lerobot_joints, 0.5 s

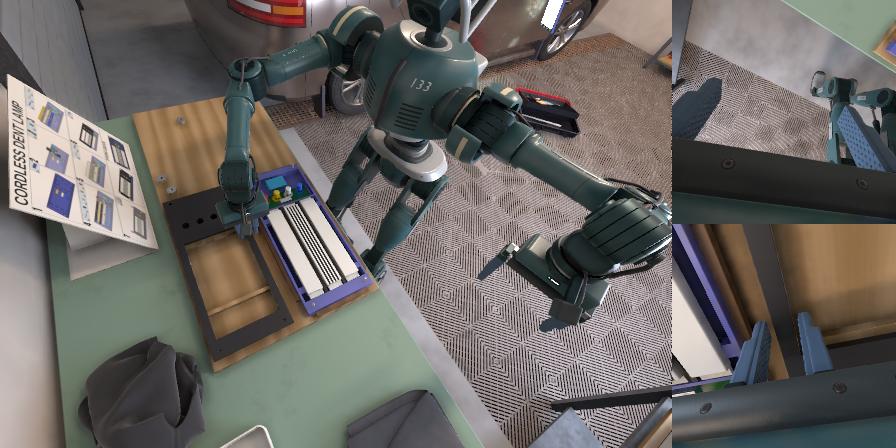R joints 82 14 -91 67 -96 85 -21, 546 -55 863, 0 0 -100, 97 -26 0, 27. L joints 134 85 -106 100 99 -116 16, 352 479 1101, 0 0 -100, 0 -100 0, 110. Torso joints 370. Base. Camera 748 365 1564, -47 -34 -82, -71 69 12
{"right_j1.pos": 81.8, "right_j2.pos": 13.8, "right_j3.pos": -90.5, "right_j4.pos": 67.1, "right_j5.pos": -96.5, "right_j6.pos": 84.7, "right_j7.pos": -21.3, "right_grip.pos": 24, "left_j1.pos": 133.8, "left_j2.pos": 84.7, "left_j3.pos": -106.5, "left_j4.pos": 99.6, "left_j5.pos": 98.8, "left_j6.pos": -115.9, "left_j7.pos": 16.3, "left_grip.pos": 100, "t1.pos": 370.4, "forward.pos": 0.0, "left.pos": 0.0, "turn_left.pos": 0.0}

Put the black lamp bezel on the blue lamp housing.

{"right_j1.pos": 81.9, "right_j2.pos": 14.0, "right_j3.pos": -90.6, "right_j4.pos": 67.5, "right_j5.pos": -96.6, "right_j6.pos": 84.6, "right_j7.pos": -21.1, "right_grip.pos": 0, "left_j1.pos": 133.8, "left_j2.pos": 84.7, "left_j3.pos": -106.5, "left_j4.pos": 99.6, "left_j5.pos": 98.8, "left_j6.pos": -115.9, "left_j7.pos": 16.3, "left_grip.pos": 100, "t1.pos": 370.4, "forward.pos": 0.0, "left.pos": 0.0, "turn_left.pos": 0.0}
